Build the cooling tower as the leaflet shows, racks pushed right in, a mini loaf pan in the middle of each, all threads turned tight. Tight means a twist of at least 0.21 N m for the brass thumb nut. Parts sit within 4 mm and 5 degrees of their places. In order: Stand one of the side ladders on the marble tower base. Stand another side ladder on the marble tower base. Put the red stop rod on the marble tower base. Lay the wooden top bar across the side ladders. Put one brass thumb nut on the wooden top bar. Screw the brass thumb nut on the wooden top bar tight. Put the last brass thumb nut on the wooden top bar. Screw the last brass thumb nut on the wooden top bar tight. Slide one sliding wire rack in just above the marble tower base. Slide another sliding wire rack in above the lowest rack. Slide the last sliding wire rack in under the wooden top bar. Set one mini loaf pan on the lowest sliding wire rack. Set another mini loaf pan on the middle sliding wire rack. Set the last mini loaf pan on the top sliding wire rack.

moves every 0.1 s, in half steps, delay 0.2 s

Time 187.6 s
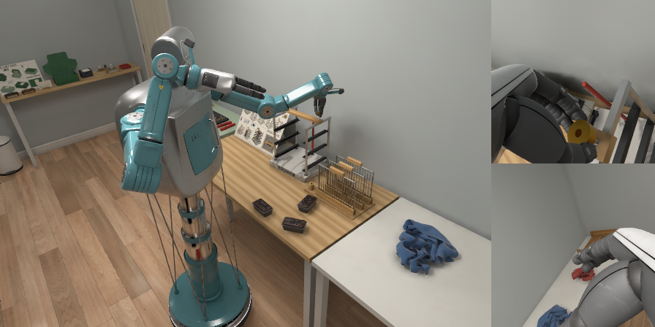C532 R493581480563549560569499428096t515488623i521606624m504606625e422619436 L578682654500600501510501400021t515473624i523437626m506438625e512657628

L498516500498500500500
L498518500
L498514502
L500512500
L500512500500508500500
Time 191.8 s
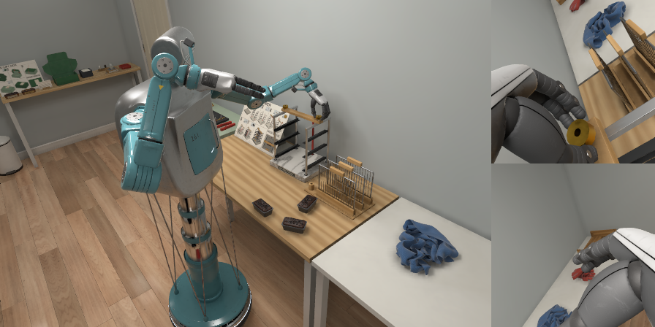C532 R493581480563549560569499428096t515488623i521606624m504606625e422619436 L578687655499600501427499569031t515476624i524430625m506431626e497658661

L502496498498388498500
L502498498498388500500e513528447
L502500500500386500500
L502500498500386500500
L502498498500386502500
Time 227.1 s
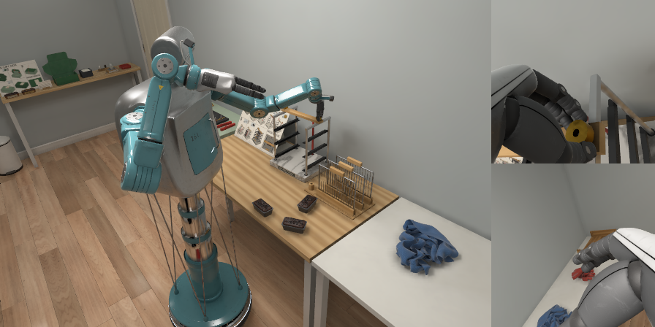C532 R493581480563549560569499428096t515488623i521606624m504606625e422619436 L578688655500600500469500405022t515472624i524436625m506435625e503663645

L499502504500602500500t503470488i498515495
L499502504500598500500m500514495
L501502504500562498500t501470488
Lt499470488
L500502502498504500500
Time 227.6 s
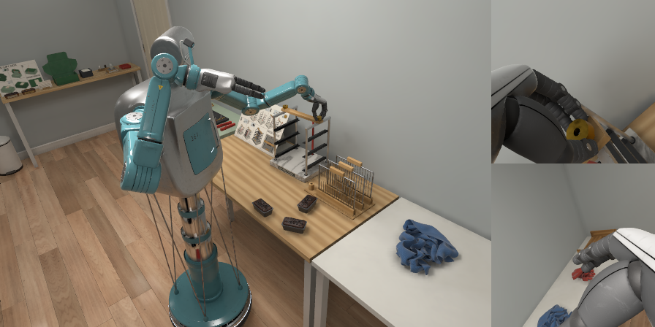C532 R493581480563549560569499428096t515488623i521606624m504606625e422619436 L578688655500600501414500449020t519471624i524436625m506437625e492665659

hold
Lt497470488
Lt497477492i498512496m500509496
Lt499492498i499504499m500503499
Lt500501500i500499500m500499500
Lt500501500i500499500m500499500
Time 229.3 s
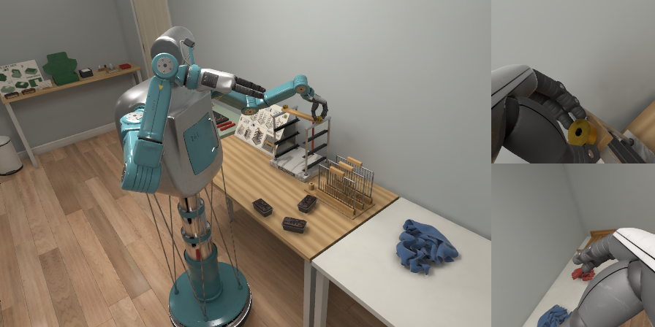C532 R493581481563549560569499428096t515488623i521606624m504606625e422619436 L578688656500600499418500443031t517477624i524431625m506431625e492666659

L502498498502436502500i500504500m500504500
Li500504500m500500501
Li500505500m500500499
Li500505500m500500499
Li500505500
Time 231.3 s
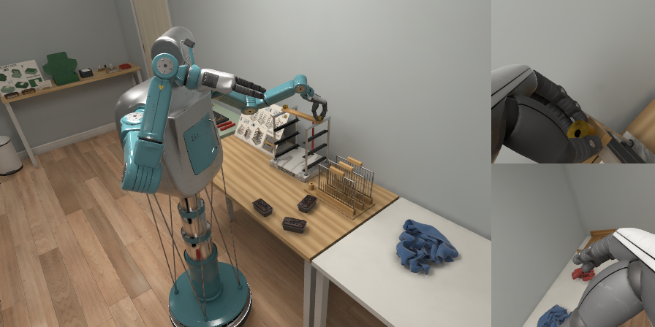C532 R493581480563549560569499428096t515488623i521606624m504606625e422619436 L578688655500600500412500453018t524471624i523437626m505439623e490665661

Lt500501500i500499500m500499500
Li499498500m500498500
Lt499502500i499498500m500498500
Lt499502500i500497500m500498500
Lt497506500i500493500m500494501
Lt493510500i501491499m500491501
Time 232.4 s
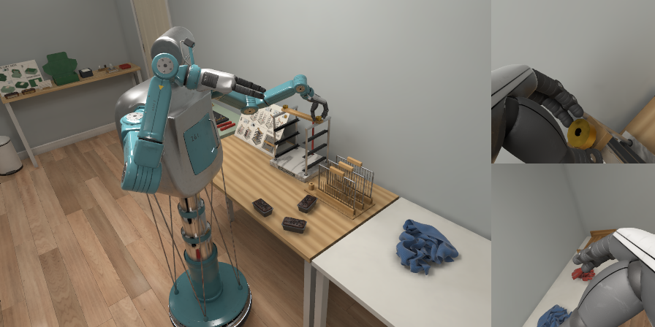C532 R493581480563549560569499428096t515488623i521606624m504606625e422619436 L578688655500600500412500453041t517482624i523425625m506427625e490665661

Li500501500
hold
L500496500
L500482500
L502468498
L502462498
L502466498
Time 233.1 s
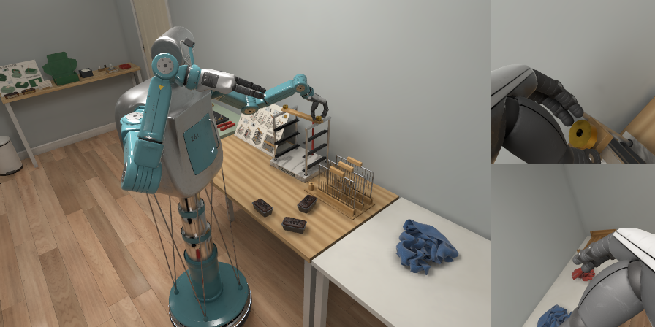C532 R493581480563549560569499428096t515488623i521606624m504606625e422619436 L578687655500600500412500453040t516481625i523426625m506426625e491665661

L500478500
hold
hold
hold
B500500502
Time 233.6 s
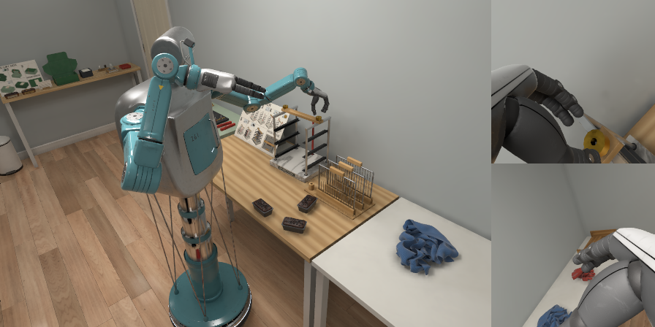C532 R493581480563549560569499428096t515488623i521606624m504606625e422619436 L578679655500600500412500453040t516481625i523426625m506426625e493662661

B500499507
B500499515
B501498523
B502497530
B502496537
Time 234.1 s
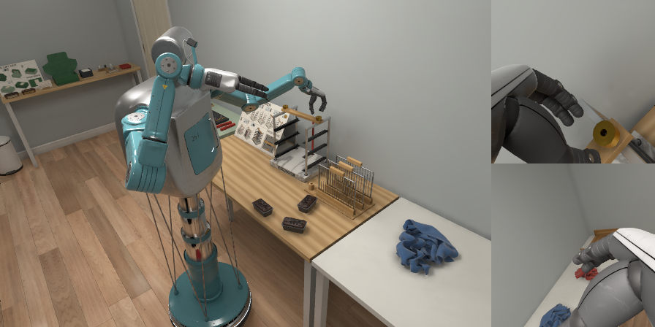C532 R496581482561549562572499430096t515488623i521606624m504606625e425619436 L575679660500600500413500450040t516481625i523426625m506426625e491662663

B502496544
B502495551
B502494557
B503494562
B504494567
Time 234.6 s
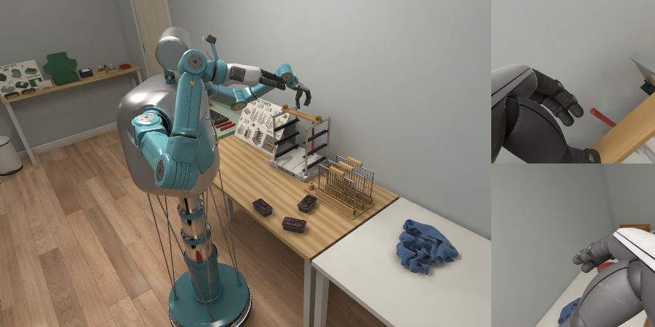C532 R507581492552549570581499441096t515488623i521606624m504606625e445619437 L561680679500600500421500439040t516481625i523426625m506426625e476662671

B504493572
B503493575
B503493577
B504492580
B504492581
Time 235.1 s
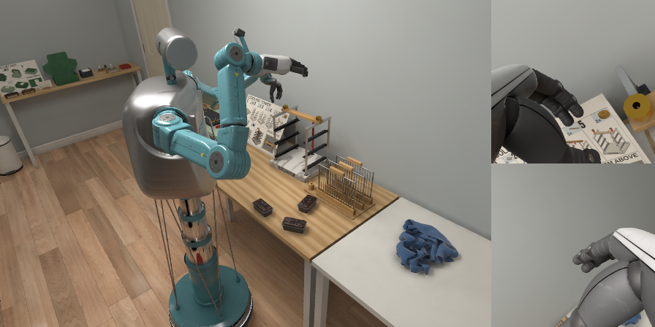C532 R526581518529549582594499467096t515488623i521606624m504606625e479619445 L523680712500600500442500418040t516481625i523426625m506426625e447662679

B504492582
B504493582
B504493581
B504492579
B504492577
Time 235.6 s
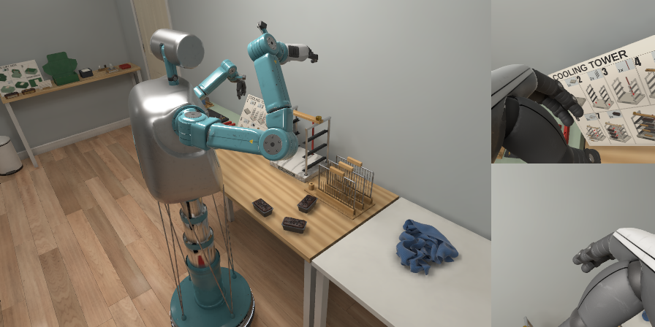C532 R536581549502549587600499498096t515488623i521606624m504606625e514619465 L473679733500600500470500404040t516481625i523426625m506426625e411662678

B504493573
B503494569
B503494565
B503494561
B502495555
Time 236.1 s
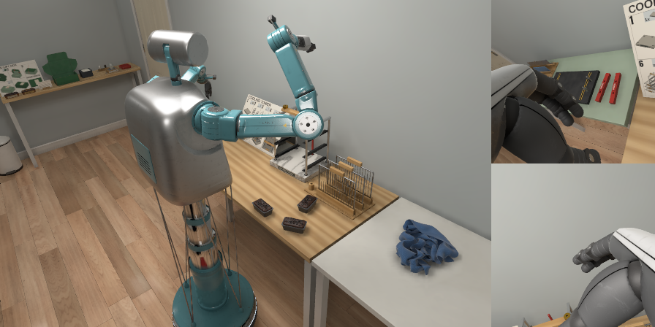C532 R537581579478549584596499526096t515488623i521606624m504606625e539619493 L425680738500600500498500400040t516481625i523426625m506426625e380662667

B502495549
B502496542
B502497535
B501497528
B501498520
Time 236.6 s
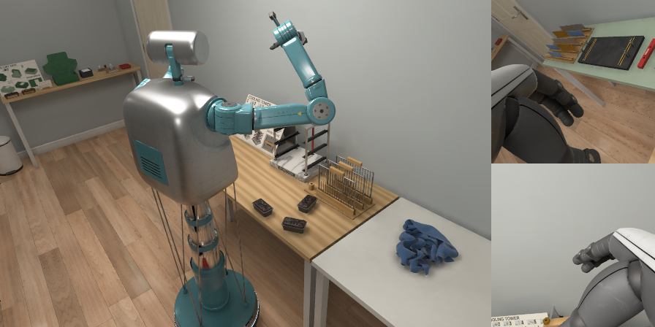C532 R532581599462549578590499544096t515488623i521606624m504606625e552619516 L392680734500600500517500402040t516481625i523426625m506426625e361662655

B500499512
B500500505
hold
hold
hold
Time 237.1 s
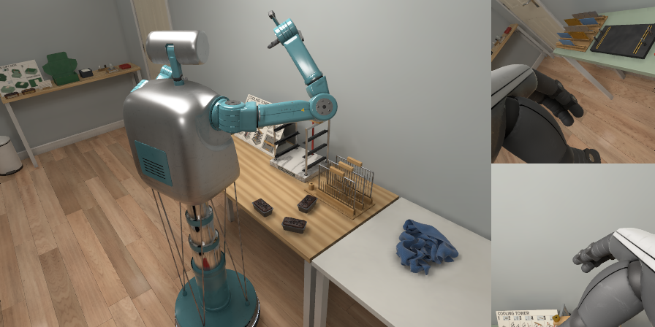C532 R530581605458549576587499549096t515488623i521606624m504606625e555619525 L383680731500600500523500403040t516481625i523426625m506426625e355662650

hold
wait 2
R500506500 L500506500
R500518500e501518504 L500518500e506522501
R500528502e501532508 L500530500e508538501
R502538502e503540508 L502540500e508546501
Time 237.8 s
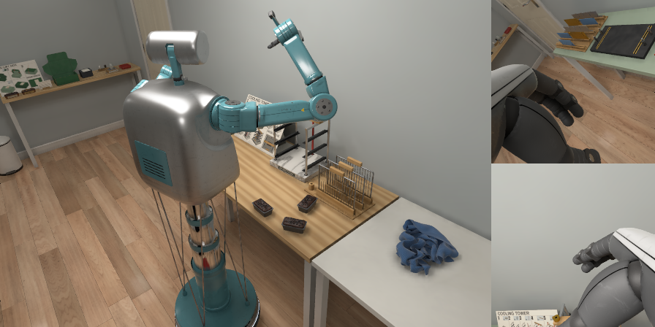C532 R530582605458549576587499549096t515488623i521606624m504606625e555619525 L383680731500600500523500403040t516481625i523426625m506426625e355662650

R502546502e502546502 L500546502e506548499
R500552500e504550499 L500552500e506550499
R500546500e504544501 L500546500e504548501
R500546500e505544503 L500544500e504548501
R500546502e505544505 L500544500e504548501
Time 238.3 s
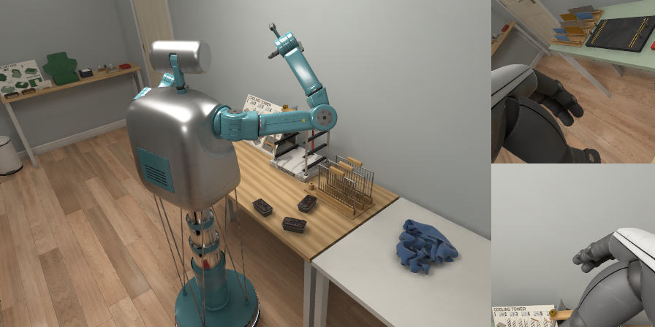C532 R531593605458549576587499549096t515488623i521606624m504606625e556631525 L383691731500600500523500403040t516481625i523426625m506426625e357674650

R500540502e503540508 L500542500e505546503
R500540500e505540507 L500540500e503544504
R500542500e505542505 L500542500e503546504
R500544500e505542505 L500544500e505548503
R500544500e505542505 L500544500e505548503
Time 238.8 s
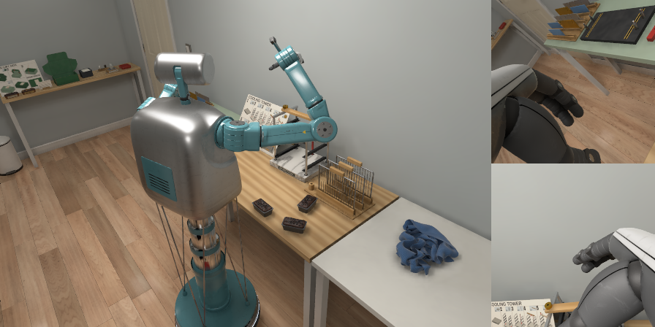C532 R531604605458549576587499549096t515488623i521606624m504606625e557642527 L383703731500600500523500403040t516481625i523426625m506426625e358687650

R500544500e505542505 L500544500e505546503
R500542500e505540505 L500542500e505546503
R500538500e505538507 L500540500e505544503
R500538500e505536505 L500540500e503544504
R500540500e507538505 L500540500e505546503
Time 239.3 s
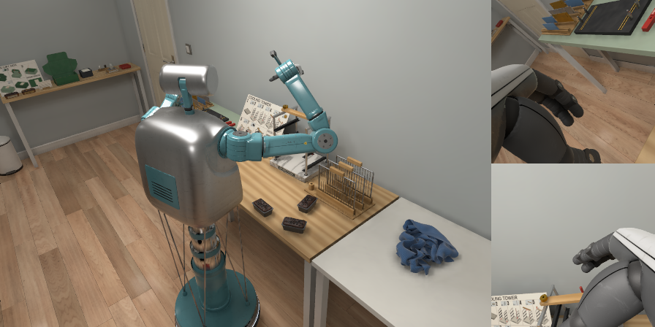C532 R531616605458549576587499549096t515488623i521606624m504606625e558654528 L383714731500600500523500403040t516481625i523426625m506426625e359700650

R500542500e507540505 L500542500e505548503
R500538498e507536507 L500538500e505546505
R498530498e506530511 L500530500e505544507
R498518498e506520509 L500518500e507532507
L500506500e505516503
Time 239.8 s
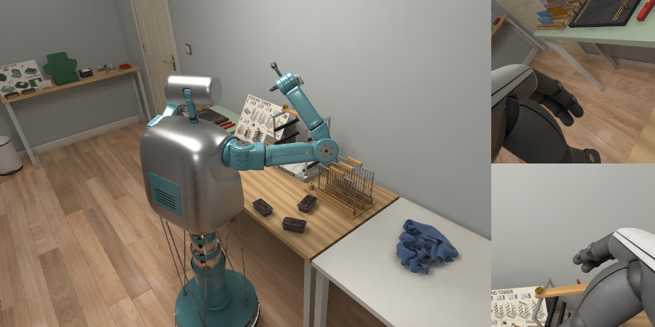C532 R531627605458549576587499549096t515488623i521606624m504606625e560664529 L383725731500600500523500403040t516481625i523426625m506426625e360712651

R500500498 Le502504502
hold
R500502500
L500502500
R502506500t500502501i500498501m500497500
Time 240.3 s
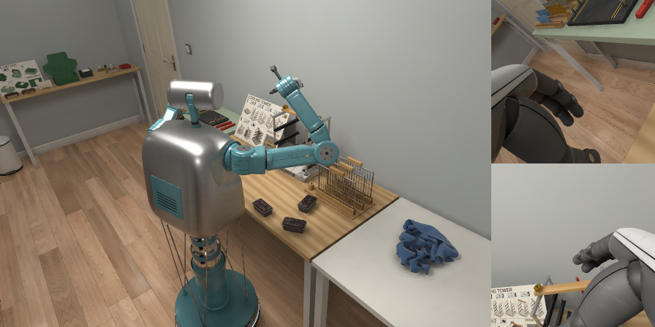C532 R530628605458549576587499549096t515488623i521606624m504606625e561666531 L383727731500600500523500403040t516481625i523426625m506426625e361716652

R515522493497498496500t500505501i500495501m500495500
R530544488493498493500t500507501i500493501m500493500
R543568482486498490500t500511501i500490500m500489500
R551580478483496487500t500513500i500488500m500488500
R553586478479496484500t500512500i500489500m500488500
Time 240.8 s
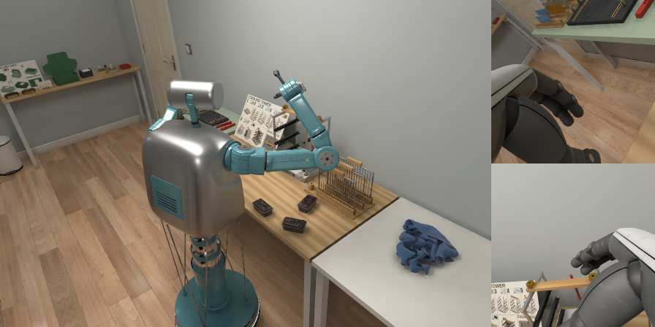C532 R535635603459553574587498550090t515494624i521599626m504600625e561670526 L383727731500600500523500403040t516481625i523426625m506426625e361716652

R553586478476498482500t500511500i500488500m500488500
R553586478476500480500t500512500i500488500m500488500
R553586478474500480500t500512500i500488500m500488500
R555584478474500480500t500510500i500489500m500489500
R557584479474498480500t500508500i500495500m500495500
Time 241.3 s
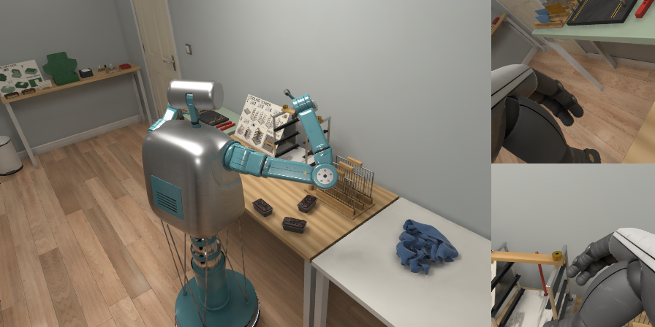C532 R549659596467573560585494552052t515513625i521580625m504581625e557679507 L383727731500600500523500403040t516481625i523426625m506426625e361717652

R557584479472498481500t500502500i500497500m500496500
R559582477472498479500t500499500m500499500
R559580477472498479500t500505499i500494499m500497499
R559582479472498481500t500502500i500499500m500499500
R559582479472498483500t500506499i500496499m500498499
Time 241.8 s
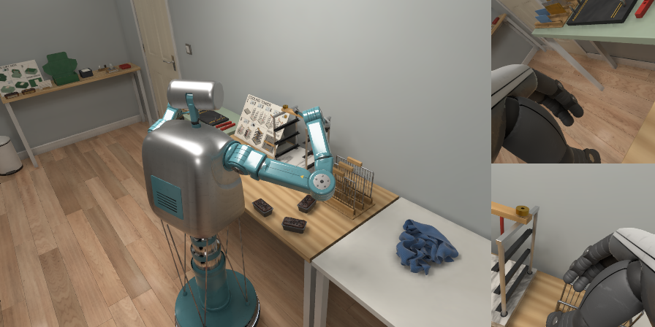C532 R565681590481590540583493556037t515520625i521572625m504572625e552680496 L383727731500600500523500403040t516481625i523426625m506426625e361717652

R559582479472498481500t500499500i500502500m500500501
R559582479470498481500
R556582482470498483500
R543570488473500485500
R527554493477500488500
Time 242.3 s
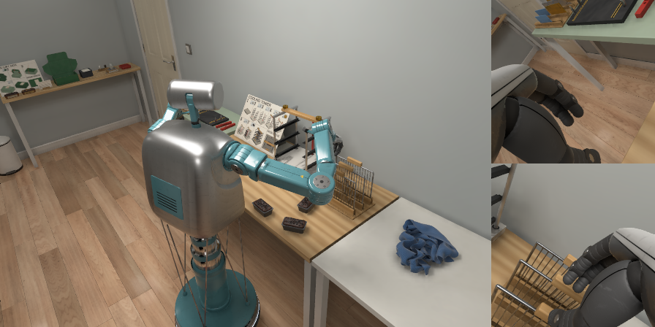C532 R581704583496599514580495560033t515523624i521570625m504571626e551681493 L383727731500600500523500403040t516481625i523426625m506426625e361717652

R514528497
R504508499495500497500
hold
hold
R500520500500502502500
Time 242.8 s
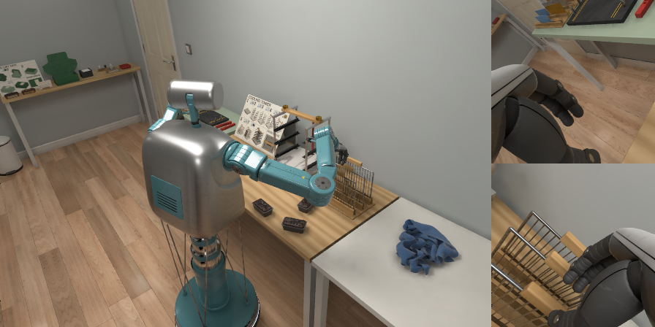C532 R587713581503600501580497561033t515522624i521571625m504571626e552686497 L383727731500600500523500403040t516481625i523426625m506426625e361716652

R502538500
R502546500502500502500
R500542500
R500526500
hold
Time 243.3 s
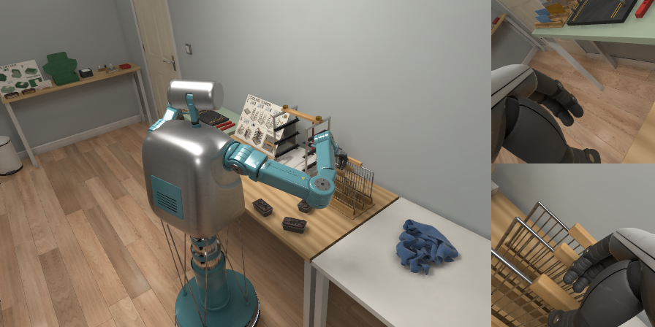C532 R587721581502600501580497560033t515522624i521571625m504571626e551687496 L383727731500600500523500403040t516481625i523426625m506426625e361717652

hold
Rt500502500i500499500m500496499
Rt500504500i500496500m500494499
Rt500504500
Rt500504500i500496500m500495500
Rt500504500i500496500m500496500
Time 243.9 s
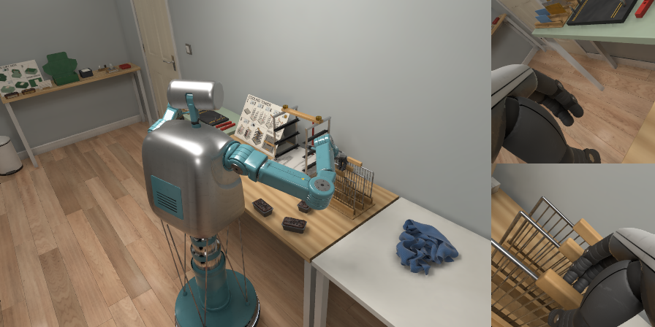C532 R587723581502600502580497560030t515524624i521570625m504568625e550688495 L383727731500600500523500403040t516481625i523426625m506426625e361717652

Rm500496500
Rt500504500i500496500m500495500
Rt500504500i500496500m500496500
Ri500496500m500496500
Rt500504500i500496500m500495500
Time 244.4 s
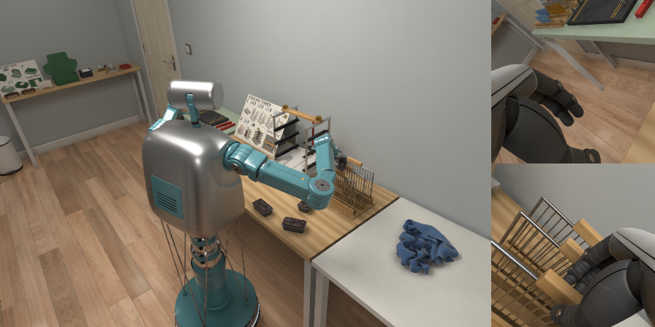C532 R587723581502600502580497560018t515529624i521564625m504561625e550688495 L383727731500600500523500403040t516481625i523426625m506426625e361717652

Rt500499500i500496500m499500500
Ri500496500m500501500
Ri500496500
Rt500505499i500499499m500498499
Rt501513497i500494498m500495499
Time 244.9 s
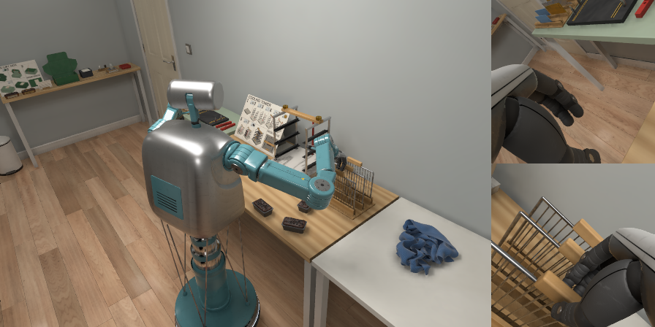C532 R587723581502600502580497560013t515530624i521558625m504559625e550688495 L383727731500600500523500403040t516481625i523426625m506426625e361717652

Rt501519494i499490495m500493497
R500498500t502519493i499488495m501493497
R500482500i499488495m501492497
R500462500
R500448500
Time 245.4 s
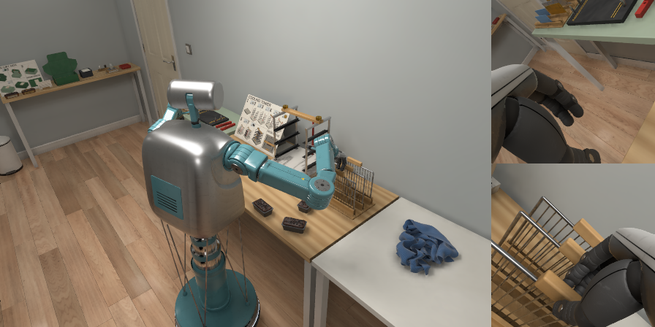C532 R587722581502600502580497560009t516533624i521557625m504557625e550688495 L383727731500600500523500403040t516481625i523426625m506426625e361717652

R500446500
R500450500
R500458500
R500476500
R500490500
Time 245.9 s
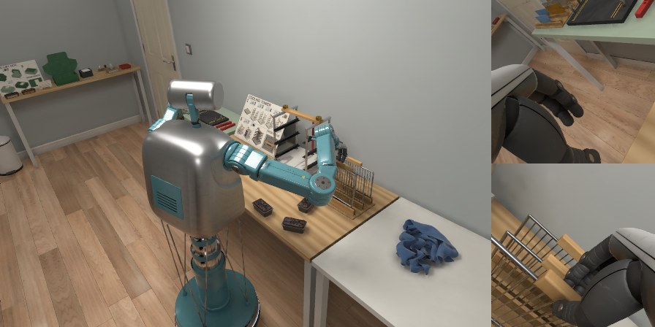C532 R587710581502600502580497560008t516533624i521557625m505557626e552685497 L383727731500600500523500403040t516481625i523426625m506426625e361717652

hold
hold
R477494516502494498500
R453490533503484495500
R434486549503478493500
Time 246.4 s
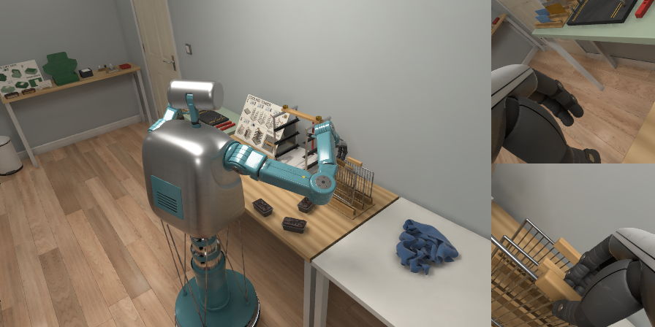C532 R587708582502600502580497560008t516533624i521557625m505557626e552685498 L383727731500600500523500403040t516481625i523426625m506426625e361717652

R422484561505474493500
R419486568507476493500
R419492570507480493500
R422496571509484492500
R422500573511488492500
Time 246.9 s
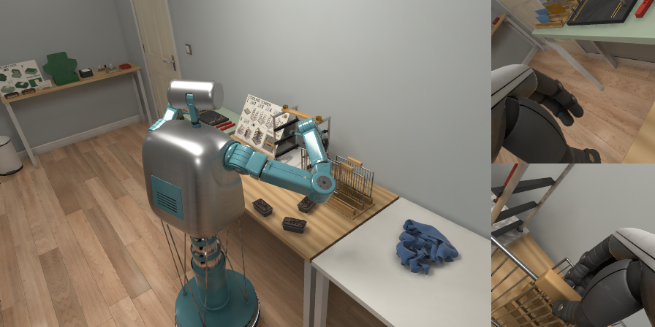C532 R568705597508599507566489575008t516533624i521557625m505557626e554692508 L383727731500600500523500403040t516481625i523426625m506426625e361717652

R422506573513492494500
R422510573513494494500
R422514571517498491500t501518494i499489496m500492496
R421516567520500488500
R418520562522502488500
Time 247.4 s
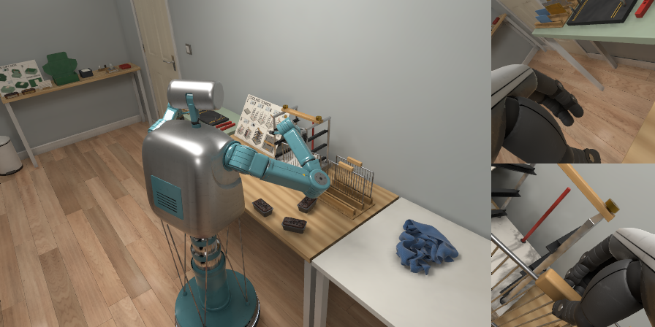C532 R548706617514597518558477578008t516533624i521557625m505557626e553702529 L383727731500600500523500403040t516481625i523426625m506426625e361716652

R413522559524506485500
R412524555527508479500
R413522548530510474500e442544559
R419518537531516470500e441538556
R432516527530520466500
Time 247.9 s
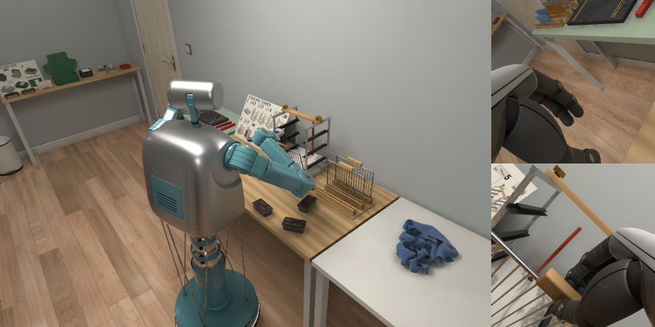C532 R526712634530588537556452568008t516534624i520557625m504557625e542714548 L383727731500600500523500403040t516481625i523426625m506426625e361716652

R453510519524522467500e438534540
R473506509517522472500e443532525
R488502502509514484500e466518512
Rt500517494i500488495m500492495e488506502
hold
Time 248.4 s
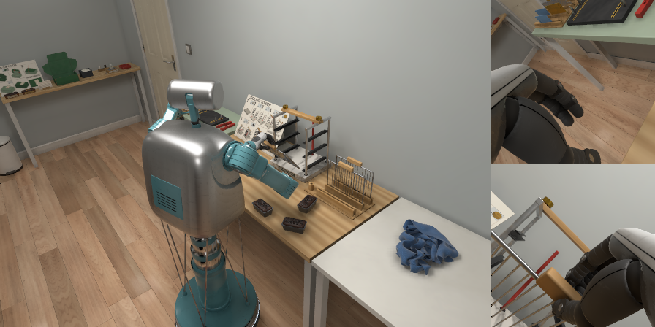C532 R513715639558567546550426546008t516534624i520558625m504557625e526723559 L383727731500600500523500403040t516481625i523426625m506426625e361716652

hold
R502498502496492499500e504506487
R504500501494486499500e504510475
R504500499496488499500
hold
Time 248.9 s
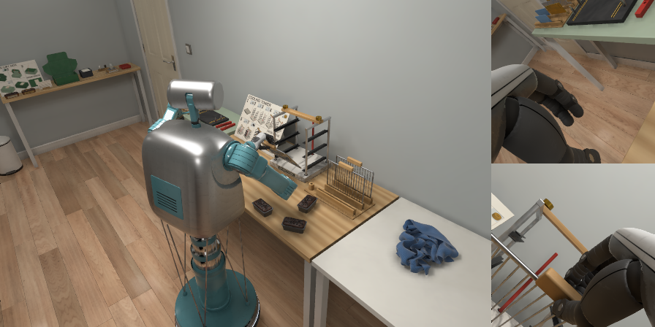C532 R513715640558567546547426548008t516534624i521557625m503557625e525725559 L383727731500600500523500403040t516481625i523426625m506426625e361716652

hold
hold
R511506506502500498500
R523514512503500495500
R523518514
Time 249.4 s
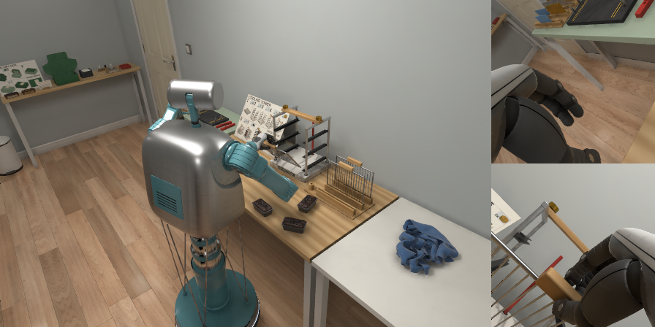C532 R514715640556568548545427551008t516534624i521557625m503557625e526725556 L383727731500600500523500403040t516481625i523426625m506426625e361716652

R516520509503500495500t499517495
R505520503505500495500
R497522496505500495500
R488526490505500495500
R478534482505500495500
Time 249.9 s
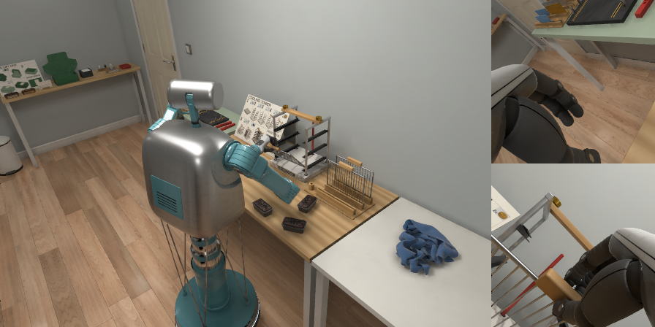C532 R518720642559564550542424549008t515533624i521557625m503557625e527726553 L383727731500600500523500403040t516481625i523426625m506426625e361716652

R471542477507500493500
R469552473506500491500
R471556475506500491500e484518479
R473560476507500493500t499519493i499490496m501493497e485516482
R476562480507500493500e481516483
